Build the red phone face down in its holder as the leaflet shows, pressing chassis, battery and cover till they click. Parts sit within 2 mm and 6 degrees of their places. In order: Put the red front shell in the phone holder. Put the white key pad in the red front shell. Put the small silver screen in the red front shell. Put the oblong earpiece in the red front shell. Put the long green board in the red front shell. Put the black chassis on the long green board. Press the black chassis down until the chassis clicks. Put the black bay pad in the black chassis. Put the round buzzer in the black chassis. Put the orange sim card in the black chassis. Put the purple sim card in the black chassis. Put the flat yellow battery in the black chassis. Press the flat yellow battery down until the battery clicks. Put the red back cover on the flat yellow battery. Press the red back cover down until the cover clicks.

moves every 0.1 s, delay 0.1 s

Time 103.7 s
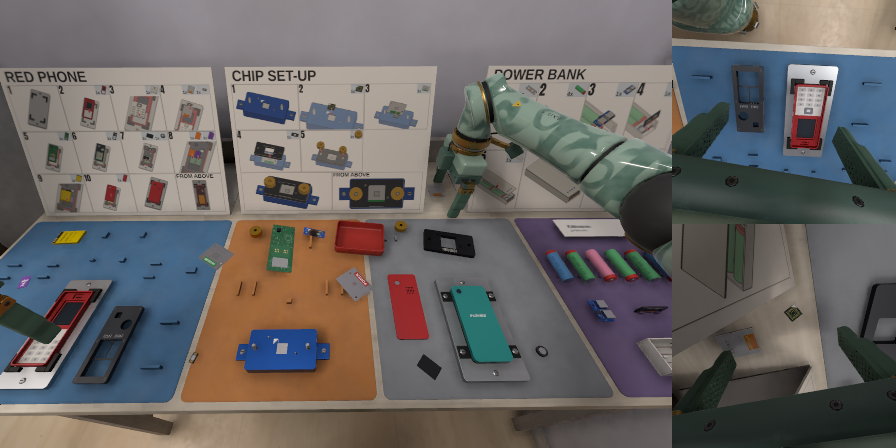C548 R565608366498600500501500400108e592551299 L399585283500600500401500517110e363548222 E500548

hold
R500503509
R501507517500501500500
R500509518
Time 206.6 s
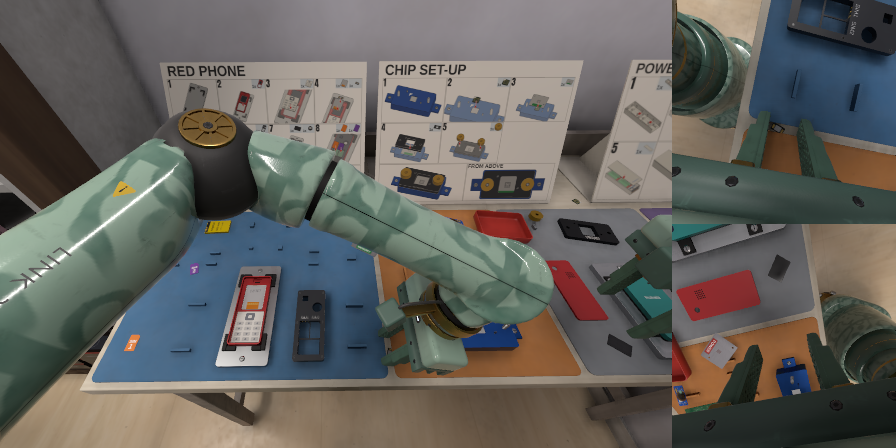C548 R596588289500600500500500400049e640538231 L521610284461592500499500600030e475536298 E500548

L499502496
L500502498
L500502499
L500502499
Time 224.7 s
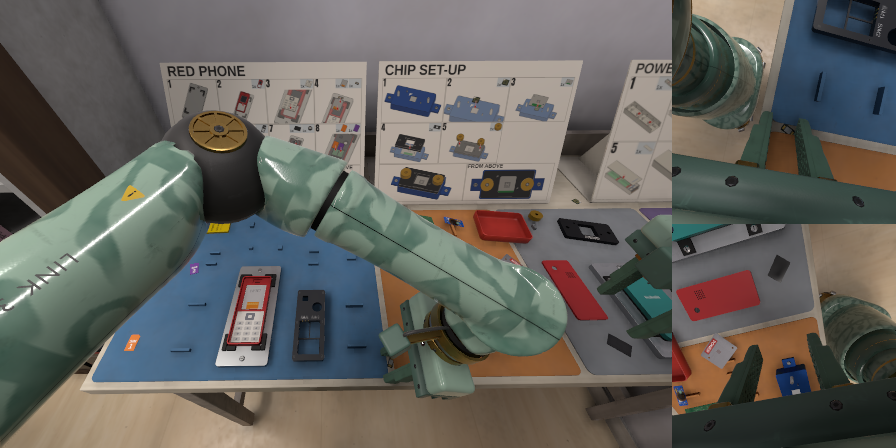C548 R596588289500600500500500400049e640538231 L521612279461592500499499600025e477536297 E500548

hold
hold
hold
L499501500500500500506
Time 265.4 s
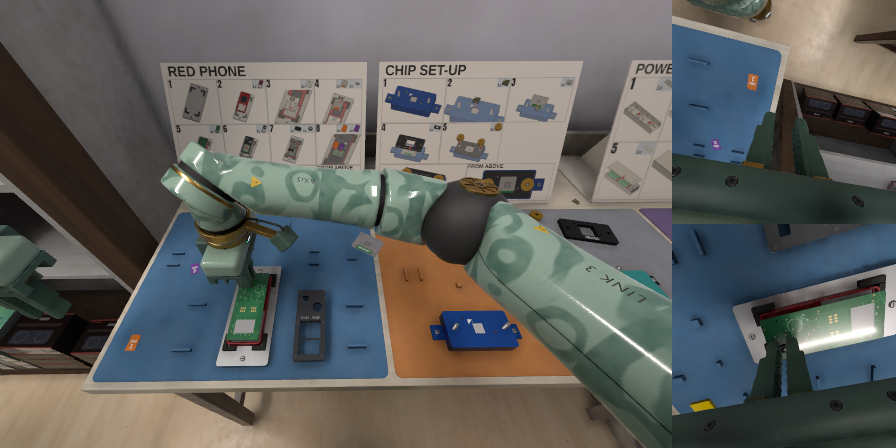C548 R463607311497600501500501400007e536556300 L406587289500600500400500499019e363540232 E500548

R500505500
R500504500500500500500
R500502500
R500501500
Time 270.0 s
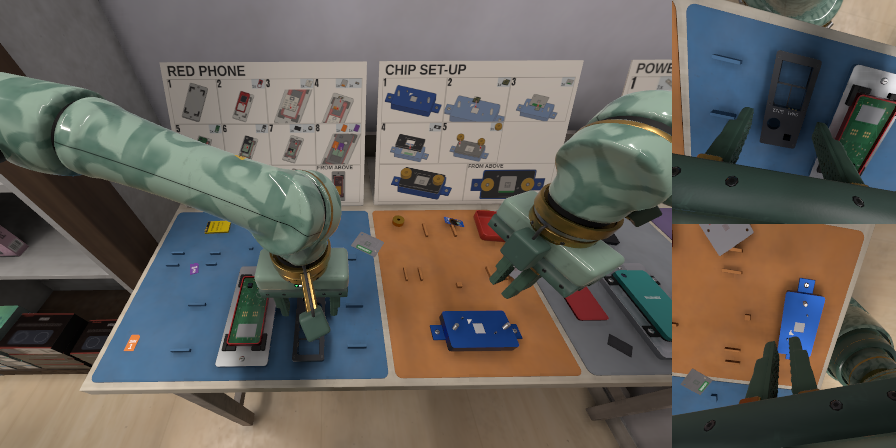C548 R563588298499600500539501408013e629541268 L491602297500600500400500499063e422526302 E500548

R523500497500497499500 L500500500
R511500499
hold
hold
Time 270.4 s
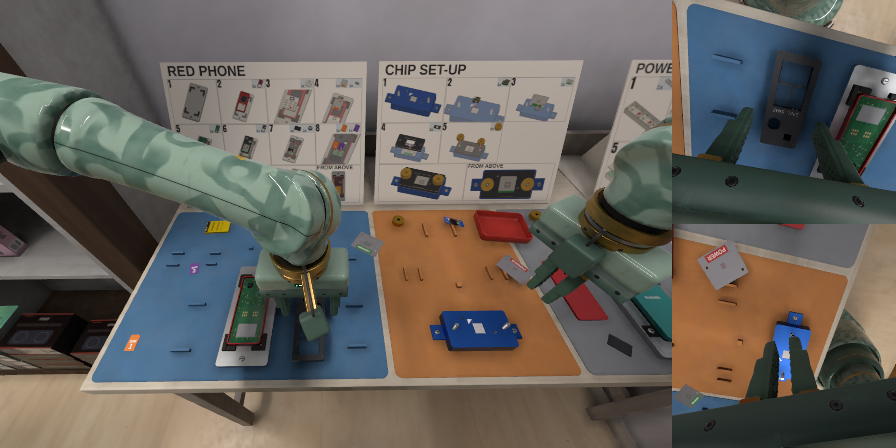C548 R574588296500600500543500410013e634540257 L491602297500600500400500499063e422526302 E500548

hold
L499508499501500500492
L498517499501499500500
L499519498
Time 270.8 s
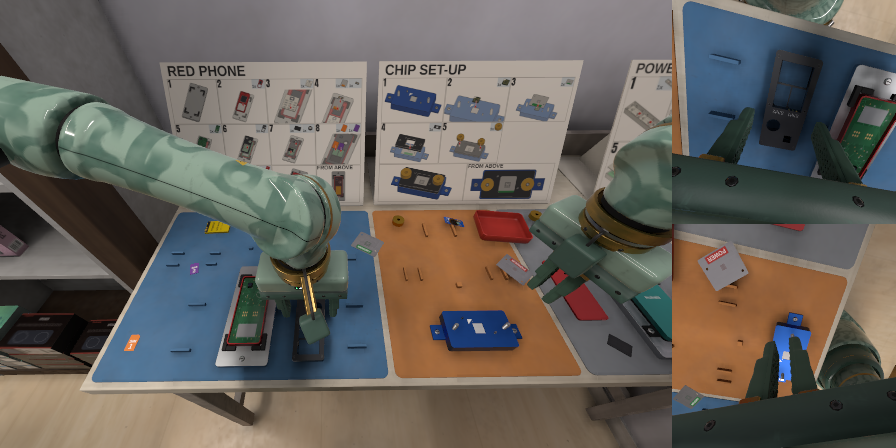C548 R574588296500600500543500410013e634540257 L491604297500600501400500499055e422526303 E500548

L500515499
L500508499
hold
hold
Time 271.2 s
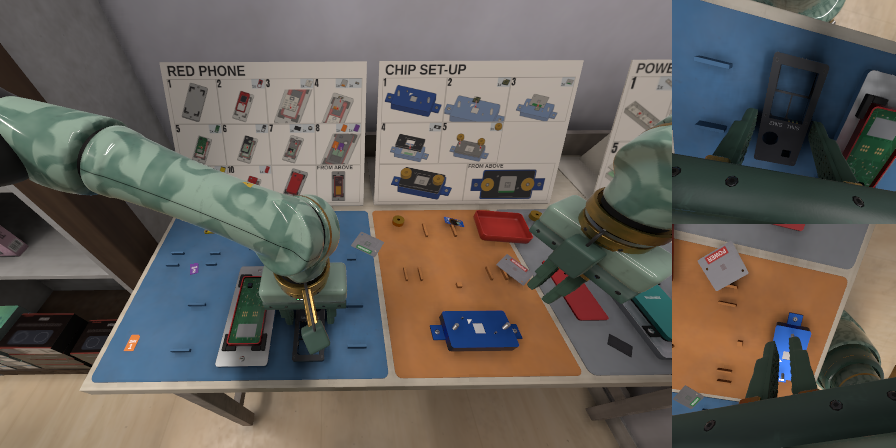C548 R574588296500600500543500410013e634540257 L491610297500600501400500498055e423531303 E500548

hold
L500499500500500500489
hold
hold
hold
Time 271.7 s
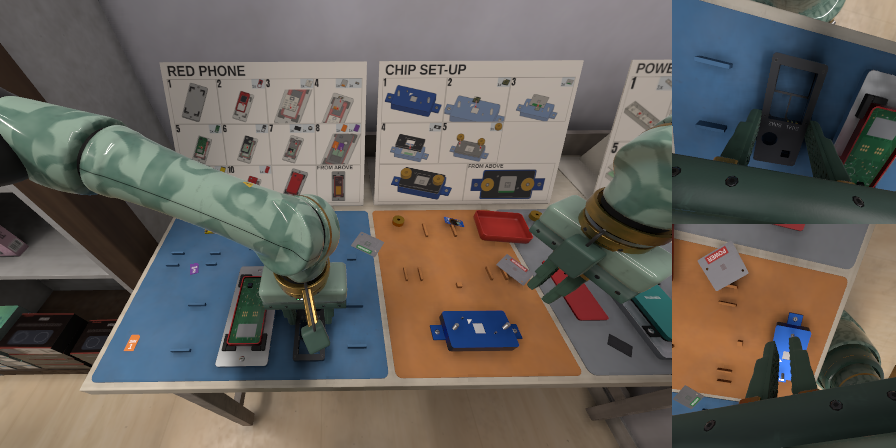C548 R574588296500600500543500410013e634540257 L491610297500600501400500498047e423531303 E500548

L500499499
L500493499
L500486500
L500484500
L499488499e498494498
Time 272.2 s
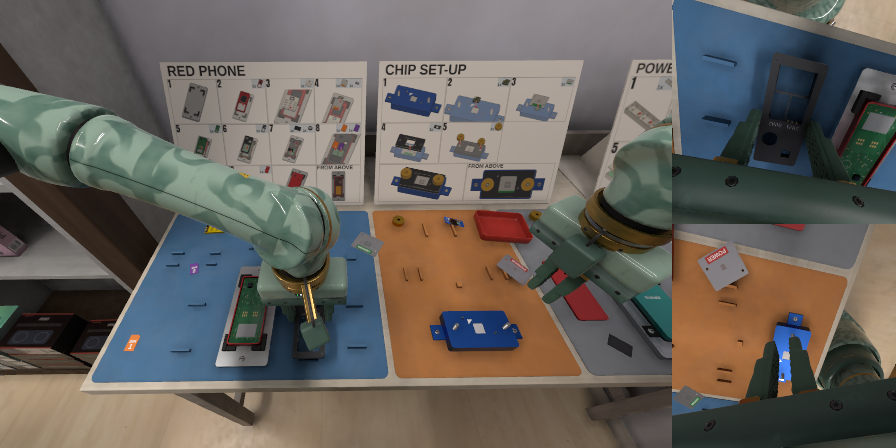C548 R574588296500600500543500410013e634540257 L491606297500600501400500498048e423529303 E500548

L500493500e498498499
Le500501500
hold
hold
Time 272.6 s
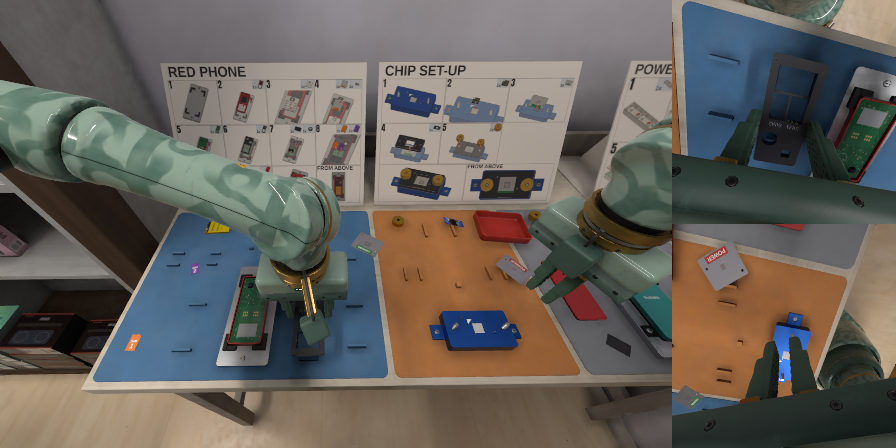C548 R574588296500600500543500410013e634540257 L491604297500600501400500498048e422527303 E500548

R500499499 L491493501
L481488503
L469491507500500501500
L460497509
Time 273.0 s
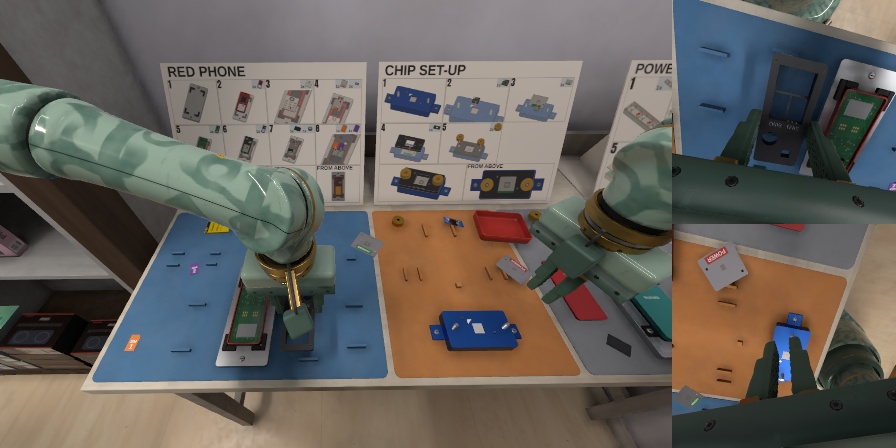C548 R574588296500600500543500410013e634540257 L486601298500600501400500498048e418526301 E500548

L457500509
L460500509500500501500
L470504507
L482507504
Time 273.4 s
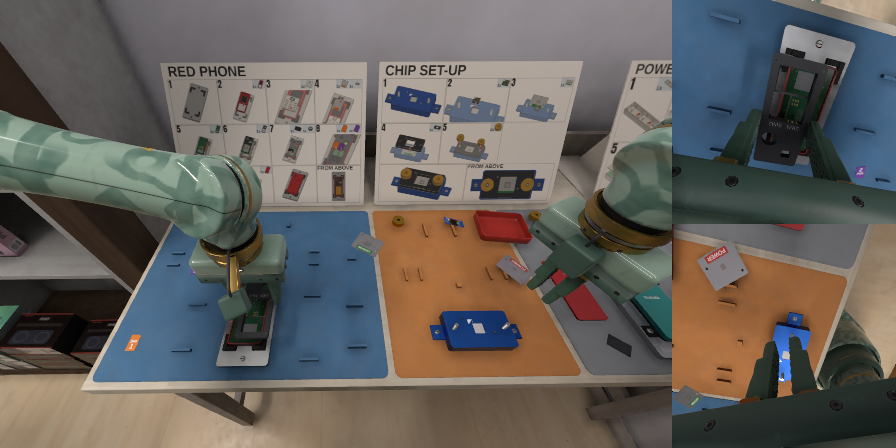C548 R574588296500600500543500410013e634540257 L469601302499600501400499498048e402526294 E500548

L492505501501500501500
hold
hold
L500500500
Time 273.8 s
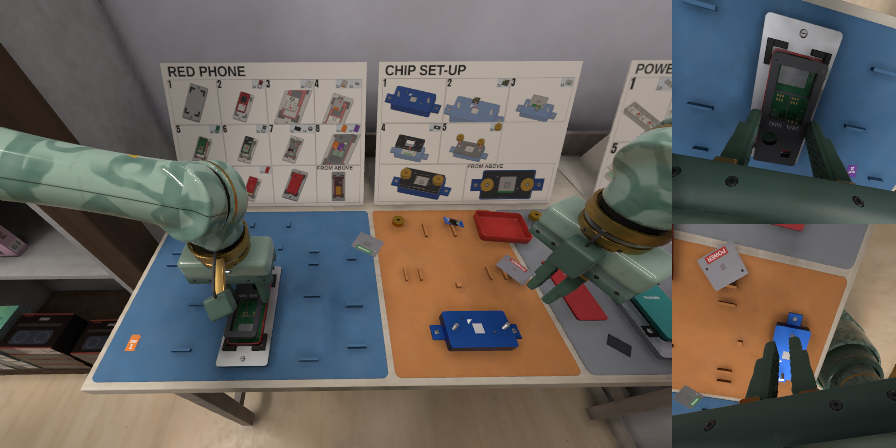C548 R574588296500600500543500410013e634540257 L466603303498600502400498498048e397528292 E500548

L500501500
L500506500
L500510499
L500510499500501500500
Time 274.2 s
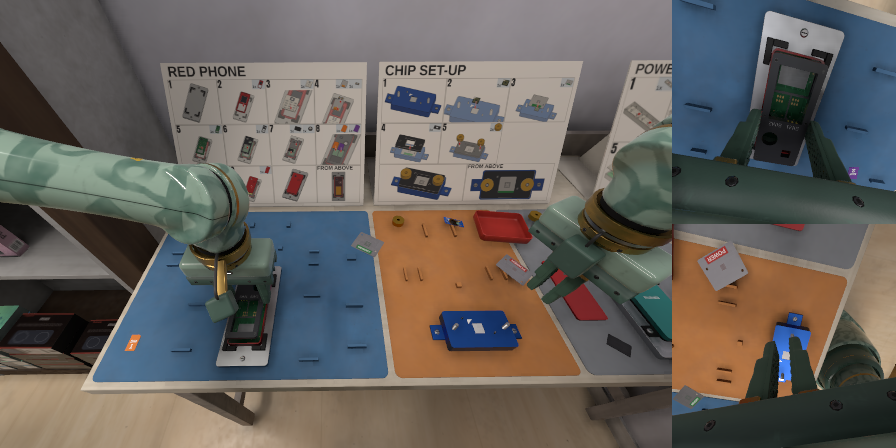C548 R574588296500600500543500410013e634540257 L466605303498600501400498498048e398528292 E500548

L500507500
L500505500
L500504500
hold
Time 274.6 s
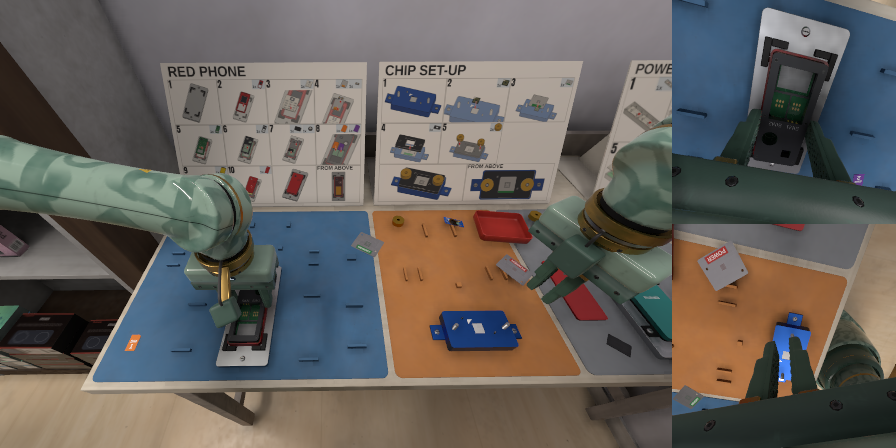C548 R574588296500600500543500410013e634540257 L466608303498600501400498499048e398531293 E500548

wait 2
L500500500
L500501500
hold
L500501500500500500510
L500501500500500500505
hold
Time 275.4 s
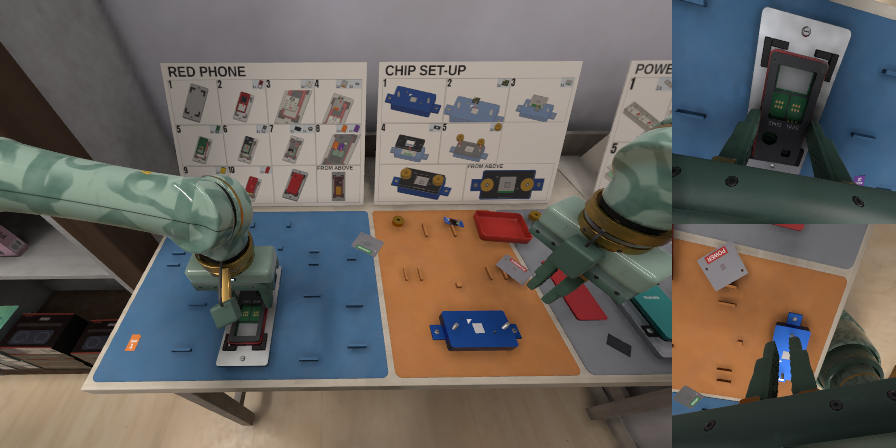C548 R574588296500600500543500410013e634540257 L466608303499600501400499499054e398531293 E500548

hold
L500500499
L500496499
L500491499
L500488500
L499489500
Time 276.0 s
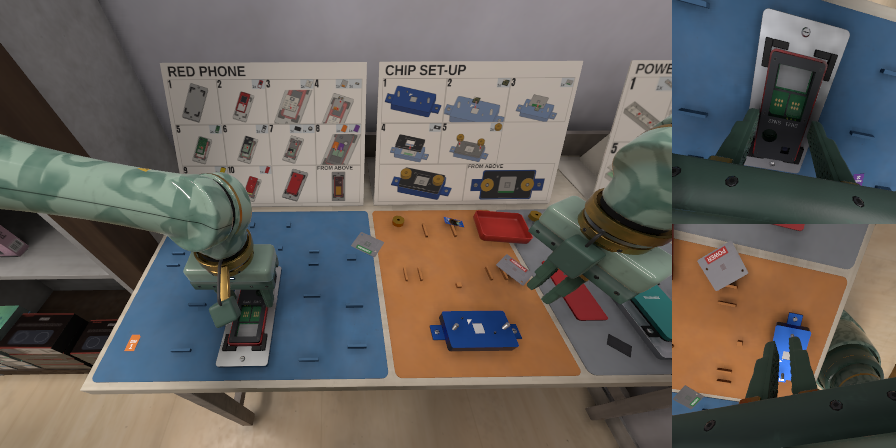C548 R574588296500600500543500410013e634540257 L466606303498600501400499499053e398530292 E500548

L499493499
hold
hold
hold
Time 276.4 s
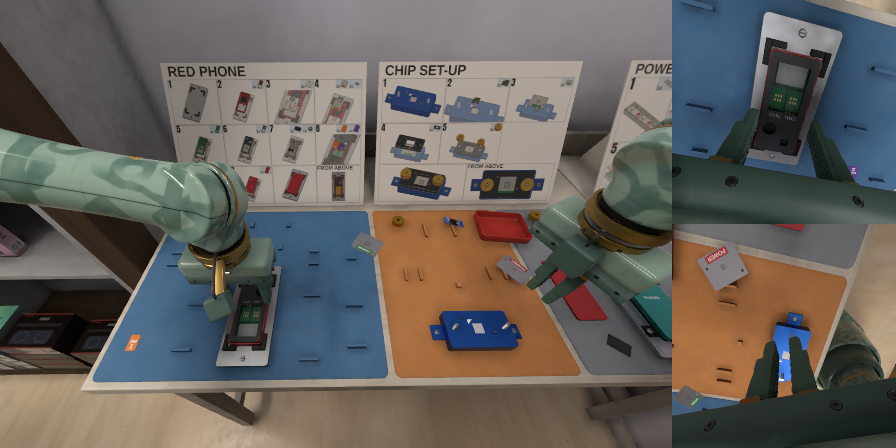C548 R574588296500600500543500410013e634540257 L465603303498600501400498499053e397528292 E500548

L501503498500500500482
L501506495500499499475
L501507495
L500507496
L500507498
